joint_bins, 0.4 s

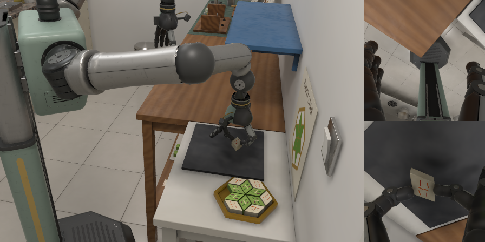R joints 109 42 -119 90 -74 13 20, 581 -299 63, 2 -1 -100, -46 89 -2, 26, tips 0 -24 129, 23 90 140, 0 20 130, -23 89 139. L joints 141 23 -117 108 -72 42 -100, 473 108 272, 0 0 -100, 0 -100 0, 126, tips 0 76 145, 23 -74 147, 0 -74 147, -23 -74 147. Torso joints 687. Base. Camera 34 -1141 741, 32 79 -52, 93 -37 2

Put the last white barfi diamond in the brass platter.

141 176 122 160 118 116 113 22 128 128 128 128 128 128 128 128 128 128 128 128 128 128 128 128 128 128 128 255 128 128 128 128 128 128 128 128 128 128 128 128 128 128 128 128
